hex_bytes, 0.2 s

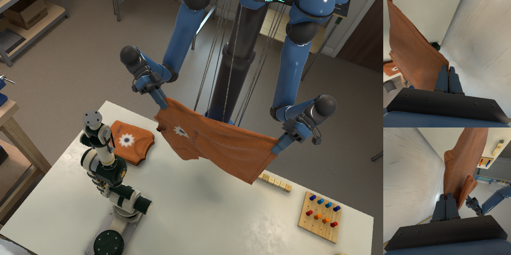R -21 816 612, 61 34 -72, 57 44 69, 6. L 367 827 454, -69 51 -52, -3 -73 -68, 7. Base. Camera 2103, 8 84 54, 100 -9 0

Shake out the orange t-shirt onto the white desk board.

85384F817800800800FFF8217A4821800800800ECA80E800800
